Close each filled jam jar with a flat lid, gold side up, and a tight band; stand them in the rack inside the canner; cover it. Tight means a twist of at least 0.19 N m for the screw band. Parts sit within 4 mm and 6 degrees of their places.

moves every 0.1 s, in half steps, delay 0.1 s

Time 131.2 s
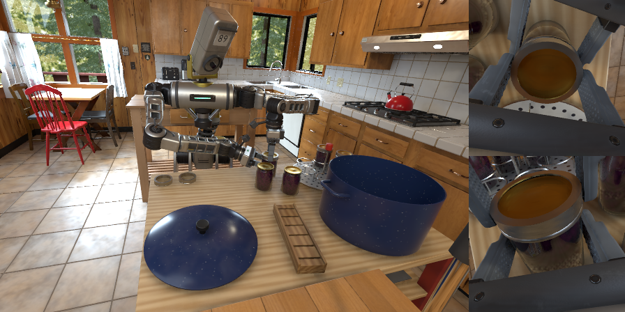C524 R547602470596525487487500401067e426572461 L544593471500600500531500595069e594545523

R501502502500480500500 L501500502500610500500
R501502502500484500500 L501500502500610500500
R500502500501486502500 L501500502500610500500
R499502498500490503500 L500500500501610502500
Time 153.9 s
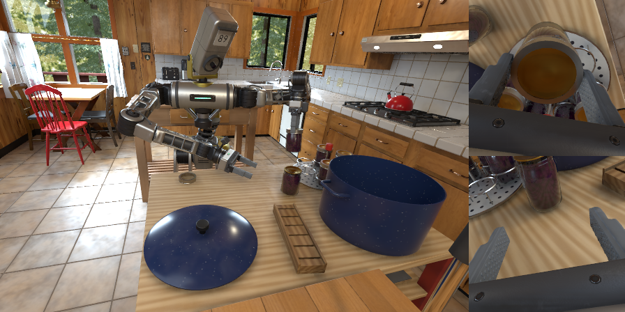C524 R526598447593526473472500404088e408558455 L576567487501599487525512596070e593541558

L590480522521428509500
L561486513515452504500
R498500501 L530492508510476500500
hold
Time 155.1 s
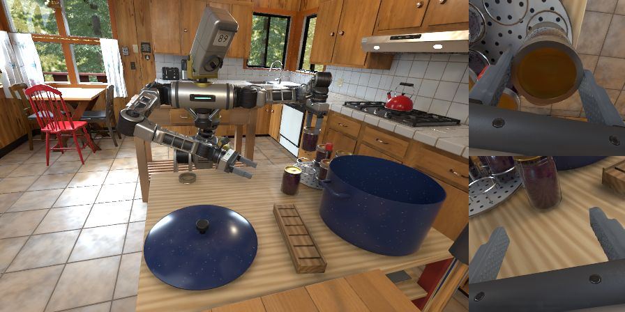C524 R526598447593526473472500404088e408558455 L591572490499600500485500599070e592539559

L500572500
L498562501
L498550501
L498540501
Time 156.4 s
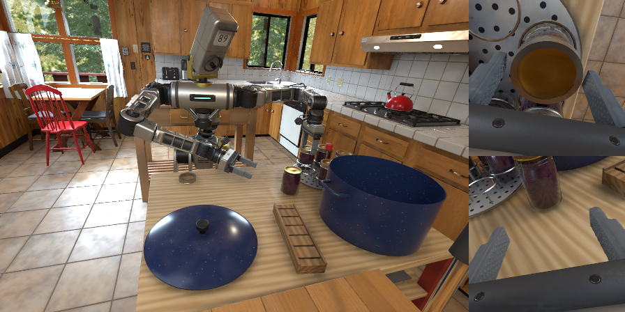C524 R526598447593526473472500404088e408558455 L591592490499600499485500599085e591538563

hold
hold
L500480500
L500460500
L500454500
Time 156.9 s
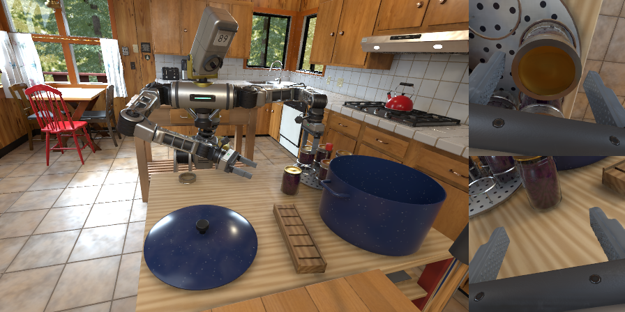C524 R526598447593526473472500404088e408558455 L591588491499600499485500599085e591538563

L500458500
L500474500
hold
hold
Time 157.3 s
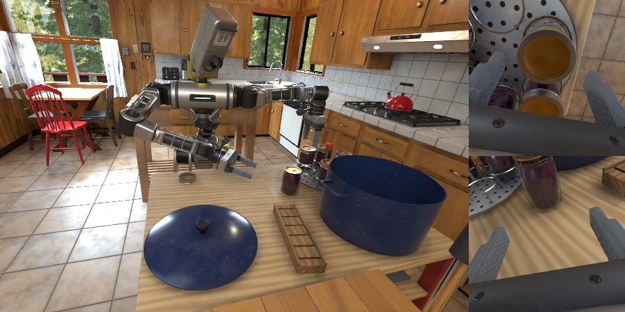C524 R526598447593526473472500404088e408558455 L591582491499600499485500599085e591538562

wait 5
L502502499 B500500504
B500500518
L501500502 B500500536
R502500503 B500500551
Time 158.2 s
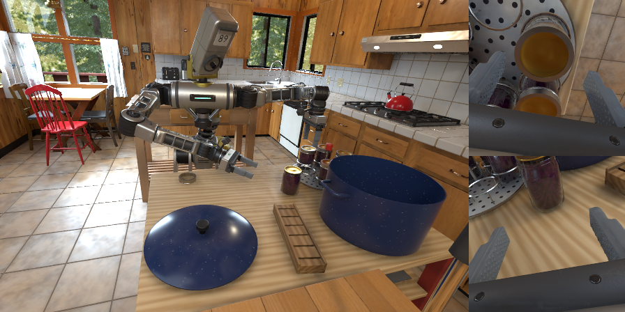C524 R529598449594526477476500403088e413558452 L593582495499600499481500598085e590538569

B500500558
R501500502 B500500558
L500500500 B500500551
B500500537
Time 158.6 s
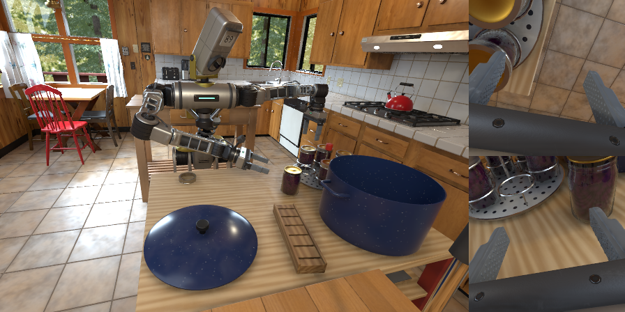C524 R545598462596526493493500400088e430558445 L600582518499600499465501594085e584538590

B500500519
R498500497 L499500498
L498500497
hold
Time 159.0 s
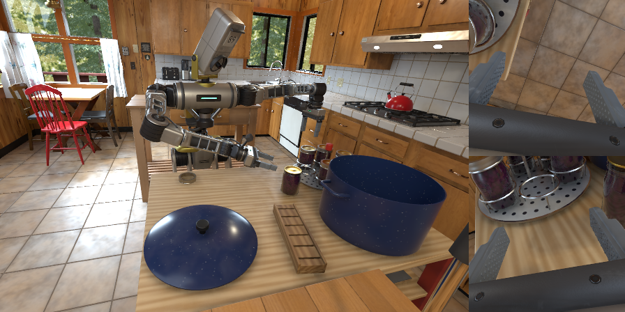C524 R549598466597526498498500400088e433558443 L601582525499600499460501592085e583538594

hold
hold
R477496485500506503500 L480500490500494500500
R451490466500514507500 L455502478500484500500
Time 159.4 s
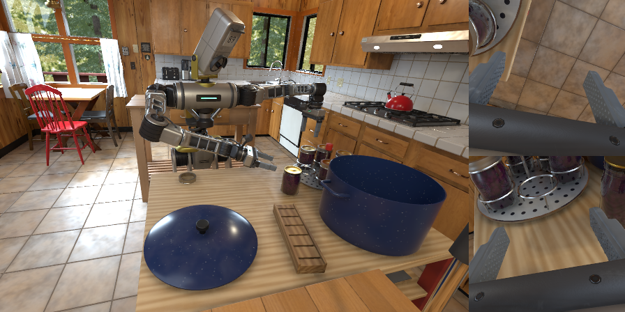C524 R547598465596527496496499400088e432557443 L599582524499600499459500591085e583538594

R432486453501518509500 L424502464500474500500
R421486449501520509500 L402504450500466500500
R407482439500526507500 L391506445501462502500
R394478429499530508500 L389510445501460502500
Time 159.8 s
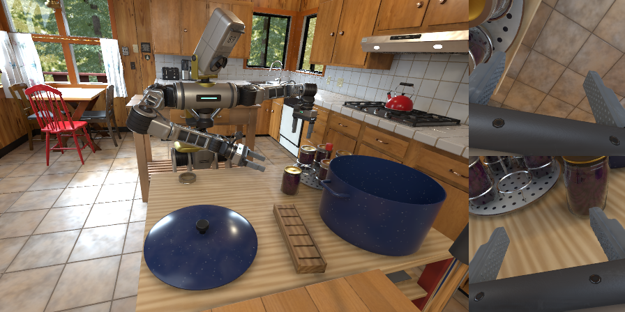C524 R533595455593532484483500401088e418547440 L583583515500600499441501581085e588539585

R387478426499532508500 L389516445500460500500
R387478426498532504500 L389520445500460500500
R386476424497532502500 L389520445501460502500
R386474424496534501500e399478531 L391520445501460502500e512524360
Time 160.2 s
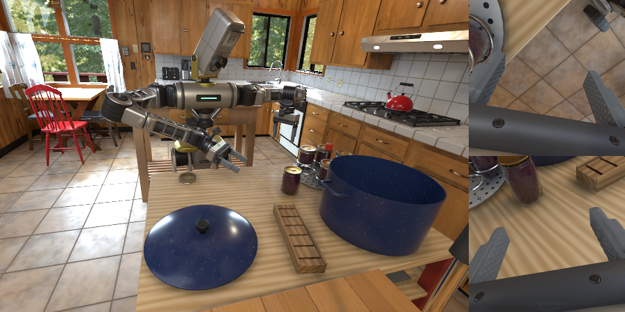C524 R508590440585536462460497408088e395539443 L558587503500600500420500560085e595545561

R386474424494534499500e402480539 L390520447498460501500
R386474424495532496500 L390520444498460501500
R384474426493532493500 L389520445500460500500
R384474426491530491500 L389520445500460500500
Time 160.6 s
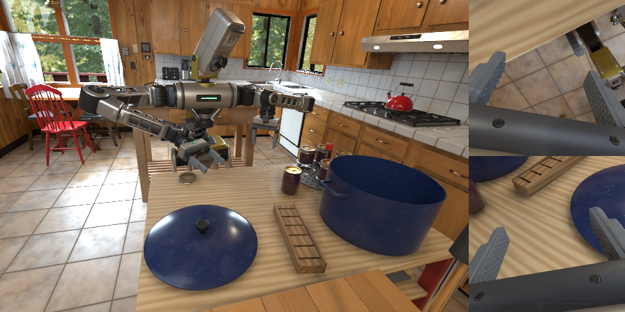C524 R483584423574532441439495421088e374538454 L534591491500600500406500534085e591550528

R384472426490530490500 L390520447498460501500
R386470427489530488500 L390522447500462503500
R384470428488528487500 L389522445501462502500e414508395
R385470430487526485500 L389520445500460500500e409488405
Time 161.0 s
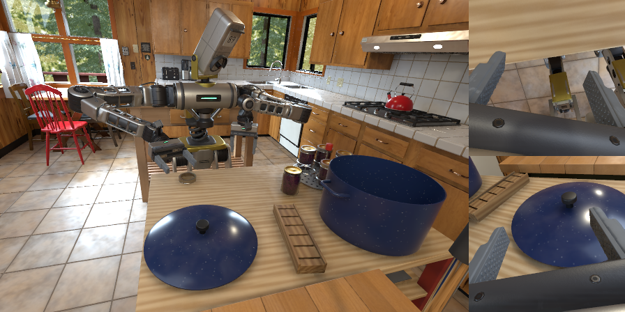C524 R458578407561522424422496437088e357542469 L510596480500600500400500506085e574554501

R398474438487524485500 L390520444498460501500e404488419
R412478447488520487500 L392520443498460501500
R428480456490514490500 L392520443498460501500
R443484465491512491500 L391520445498462501500
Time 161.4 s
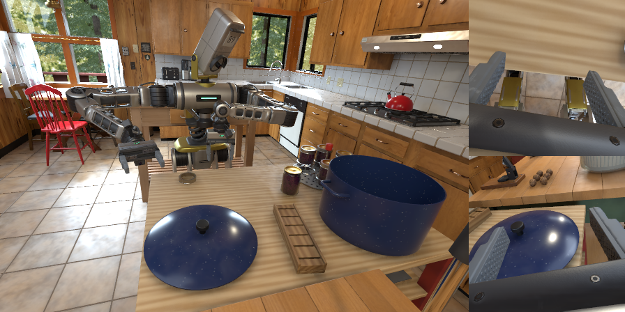C524 R436573394549508413413499451088e351544479 L486600468500600500403500476085e551553485

R469492481494508495500 L400518451498466501500
L414516456498468501500
R500498500 L430514462498474501500
L443510469501480502500
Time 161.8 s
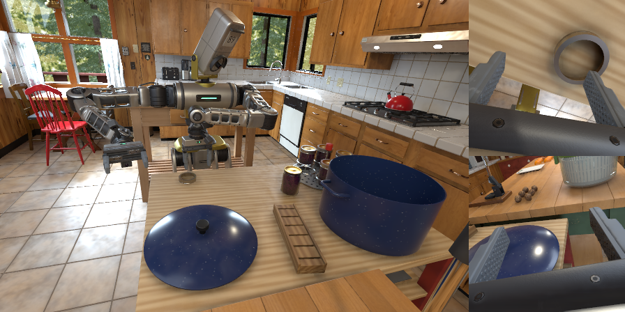C524 R430571391545504411411500455088e351544480 L465604458501600500412501453085e531554480

L469506481501488502500
R500500500 L490502493498496501500
L502500499
hold
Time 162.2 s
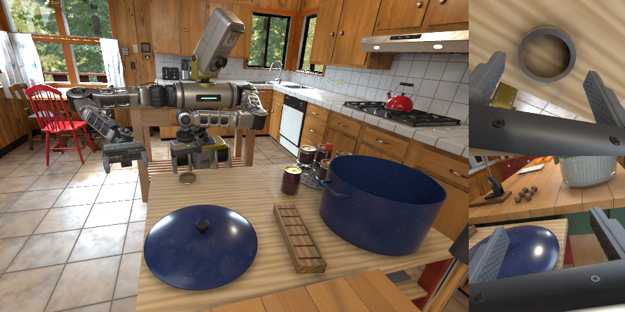C524 R430571391545504411411500455088e351544480 L459605455500600500416500446085e526554479

L502502499
L502516499
L502532499
L502538499
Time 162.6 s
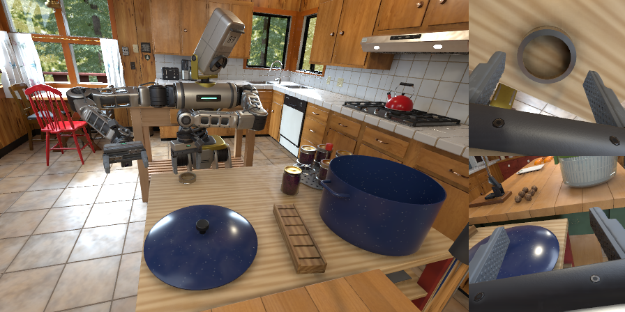C524 R430571391545504411411500455088e351544480 L459609454500600500415500447085e527556480

L500536500
L500528500
L500518500
hold
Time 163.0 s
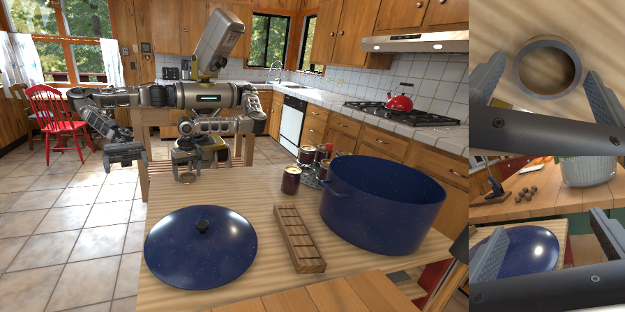C524 R430571391545504411411500455088e351544480 L459615454500600500416500446085e526559480

L500502500
L500500500500500500472
hold
hold
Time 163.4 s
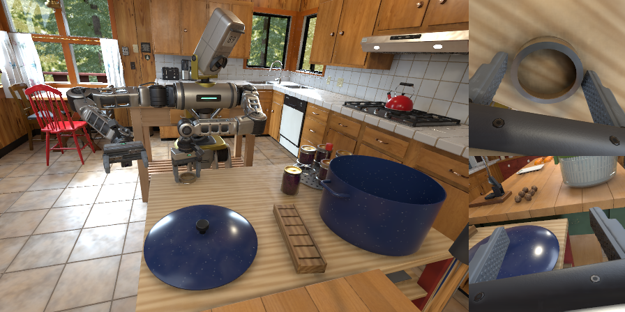C524 R430571391545504411411500455088e351544480 L459615454500600500416500446070e527559480

hold
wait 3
R525506511501498502500 L504476499500498500500
R552512524503496500500 L515454497500492500500
R571516533504496502500 L550446491502470499500
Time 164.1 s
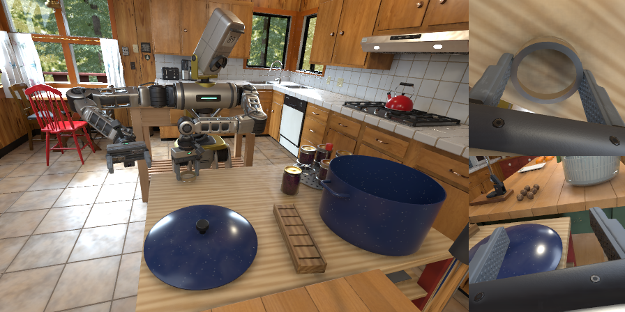C524 R436572393547504412412500453088e352544477 L461610454500600500417500444070e528557480

R581518537505496504500 L589448483505450496500
R600522546505494504500 L612454478506436495500
R612526552505494504500e572498416 L621462476505430494500
R619526555505494504500 L624468477504430492500
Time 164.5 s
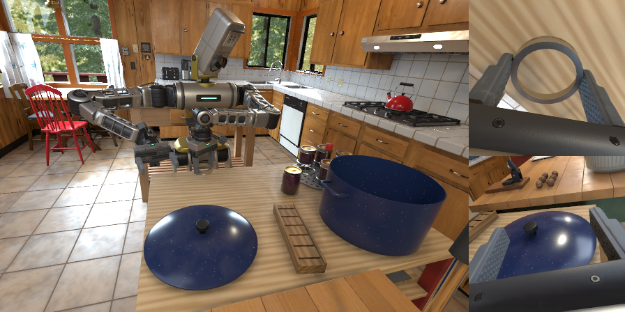C524 R457577403550509414413500450088e364544462 L483600450502600504450504414070e545552483

R619524555506492505500 L627468477504430492500e573464526
R617526556506492505500 L626468476505430489500e569460531
R617526556505494504500 L624468477503430488500e558456529
R619526555505492504500 L624470477502430489500e553458533
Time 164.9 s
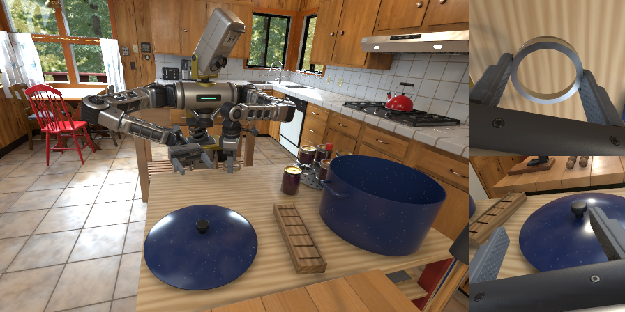C524 R483583415554514417416499446088e388548446 L511593445506599509502509400070e560544489

R619526555505492504500 L626466476502430489500e545462532
R618526558505492504500 L626468476501430487500e536456529
R618526558505492504500 L626470476499430486500e525458524
R617526556505492504500 L626472476499430486500
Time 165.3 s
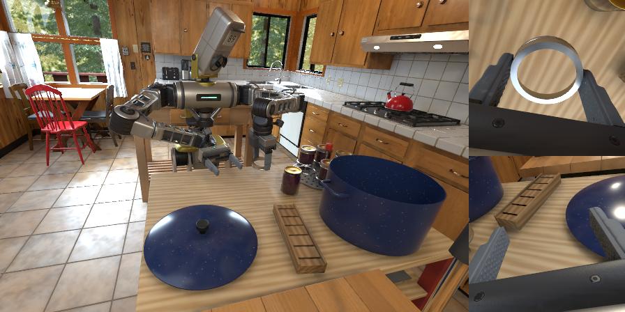C524 R509588427558519421419499441088e416554441 L538586439509599513553507416070e568535495

R617526556507492503500 L620480478499432486500
R618522558506492501500 L590498482499450488500
R615524557504490502500e606520534 L556516489499470491500
R602522549504492502500 L525516494500486493500
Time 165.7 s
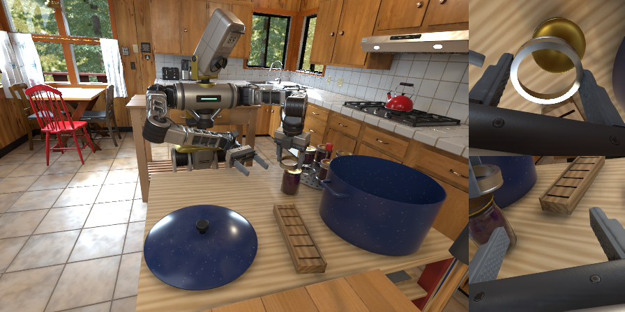C524 R535594440562523425423500436088e441560446 L558585436511598517582501443070e569534496

R588520543504494502500 L506506498
R573516536504494502500
R559512527503494500500
R533508515
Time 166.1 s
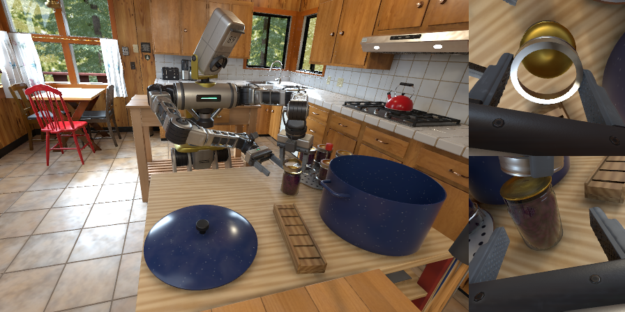C524 R551598448564526428425500434088e455564454 L559586435512598517583499444070e568535496

R511502505500498500500
hold
L500500500
hold
hold
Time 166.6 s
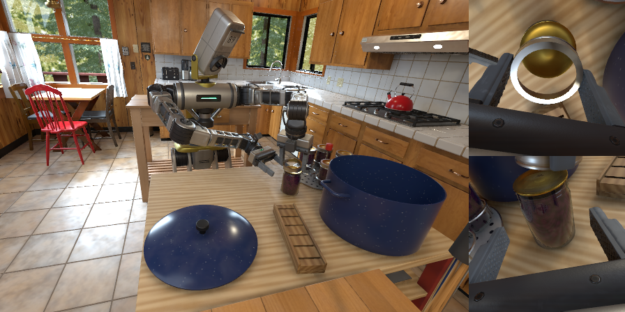C524 R553598448565526428426500433088e456564455 L559586435512598517583500444070e569535496

R509504489
R520508476
R531514465
R537516459
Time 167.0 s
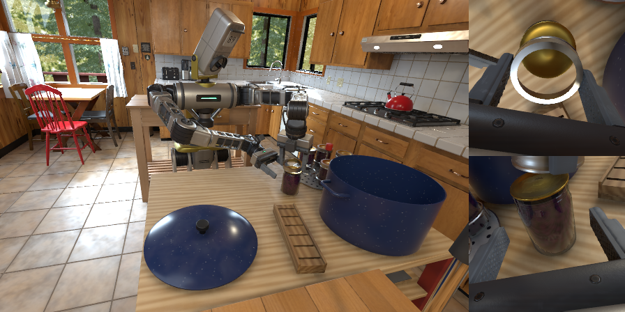C524 R558600442565526428426500433088e458564456 L559586435512598517583500444070e569535496

R533514464
R523510474
R515506484
R512504489
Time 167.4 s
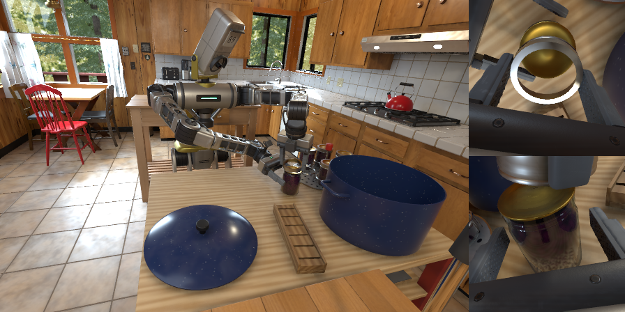C524 R563602437565526428426500433088e461565459 L559586435512598517583500444070e569535496

R505502494
hold
hold
R500500500500500500466
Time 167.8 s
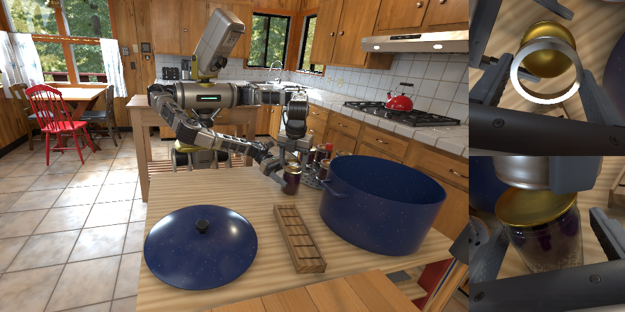C524 R563602437565526428426500433088e461565459 L559586435512598517583500444070e569535496

hold
hold
hold
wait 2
L505512506
